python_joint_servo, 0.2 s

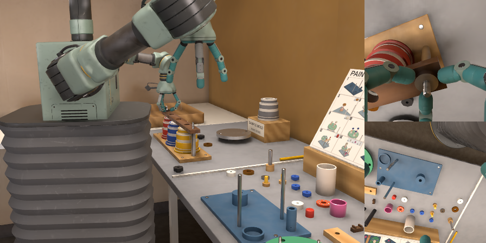R joints 117 42 -78 122 -102 129 130, 342 -170 370, 0 0 -100, 0 100 0, 142, tips 0 -82 147, 71 41 147, -71 41 147. L joints 66 102 -78 83 -112 94 68, 250 702 127, 0 0 -100, -43 90 0, 30, tips 0 25 133, 20 -11 132, -19 -10 133. Torso joints 384. Base. Camera 274 -1147 473, 3 98 -21, 100 -3 -2
right.servo_j([2.048, 0.726, -1.369, 2.128, -1.788, 2.252, 2.270])
right.gripper.move(0.142)
right.move_thumb(0.000, -0.082, 0.147)
right.move_index(0.071, 0.041, 0.147)
right.move_middle(-0.071, 0.041, 0.147)
left.servo_j([1.144, 1.783, -1.357, 1.442, -1.948, 1.641, 1.182])
left.gripper.move(0.030)
left.move_thumb(0.000, 0.025, 0.133)
left.move_index(0.020, -0.011, 0.132)
left.move_middle(-0.019, -0.010, 0.133)
torso.move(0.384)
base.move(0.000, 0.000, 0.000)

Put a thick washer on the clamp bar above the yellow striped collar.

left.servo_j([1.140, 1.786, -1.332, 1.440, -1.962, 1.669, 1.168])
left.gripper.move(0.037)
left.move_thumb(0.000, 0.027, 0.133)
left.move_index(0.023, -0.013, 0.132)
left.move_middle(-0.023, -0.013, 0.133)
